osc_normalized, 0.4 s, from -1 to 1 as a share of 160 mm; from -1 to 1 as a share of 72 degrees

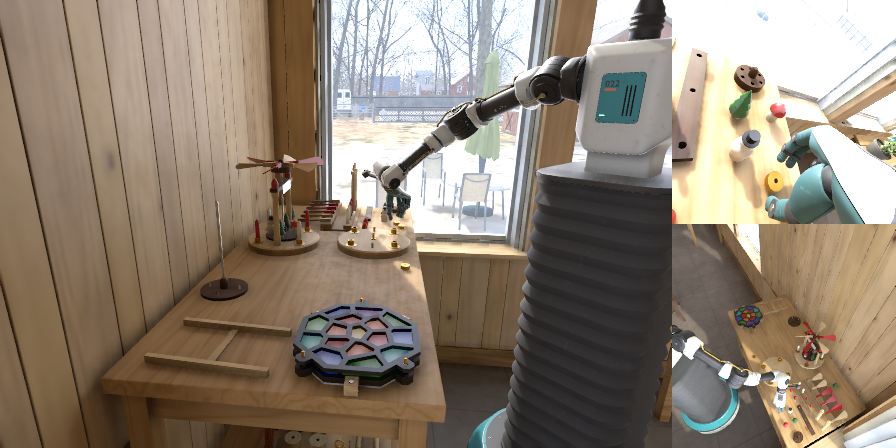R 3 -746 41, 0 0 -100, -99 -15 0, 43, tips 15 18 124, 23 76 125, 6 76 125, -10 40 66, -22 39 60. Base. Camera 1182 373 489, -59 -75 -29, -79 62 0

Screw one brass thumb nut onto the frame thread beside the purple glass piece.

[-0.025, 0.014, -0.059, 0.000, 0.000, 0.000, 0.31, -0.001, 0.039, 0.002, 0.000, -0.026, 0.000, 0.000, -0.026, 0.000, 0.000, 0.000, 0.000, 0.000, 0.000, 0.000, 0.000, 0.000, 0.000]
